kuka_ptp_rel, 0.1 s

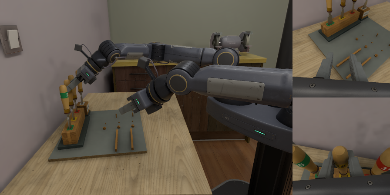R joints 52 69 84 74 59 -55 45, 716 -419 206, 77 -21 -60, -27 -96 0, 24. L joints 15 76 69 82 106 -33 -9, 592 -138 193, 32 -77 -55, -92 -38 0, 31. Torso joints 509. Base. Camera 833 378 436, -48 -80 -35, -85 52 -3

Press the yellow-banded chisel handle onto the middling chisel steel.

R: PTP_REL {A1 -0.12, A2 0.14, A3 -0.20, A4 -0.27, A5 0.03, A6 -0.04, A7 -0.04}
R: GRIP(0.0)
L: PTP_REL {A1 -0.04, A2 -0.02, A3 0.06, A4 -0.07, A5 0.06, A6 -0.09, A7 -0.04}
